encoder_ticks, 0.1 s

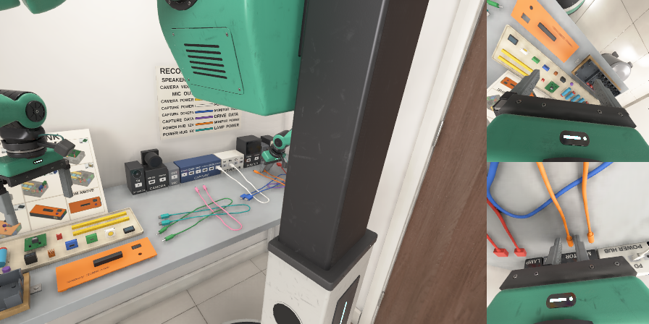R joints -11 41 -9 80 34 -37 15, 468 -539 15, 49 -8 -87, 17 99 0, 26. L joints 19 68 -52 125 53 -78 76, 367 342 212, 0 0 -100, -41 91 0, 110. Torso joints 842. Base. Camera -291 397 548, 64 -66 -39, -70 -71 5
1923,2513,1951,2963,2431,1629,2216,26,2259,2824,1451,3471,2656,1162,2918,110,842,0,0,2048

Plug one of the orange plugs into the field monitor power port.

1924,2510,1950,2960,2428,1630,2216,0,2259,2823,1451,3471,2656,1161,2918,110,841,0,0,2048
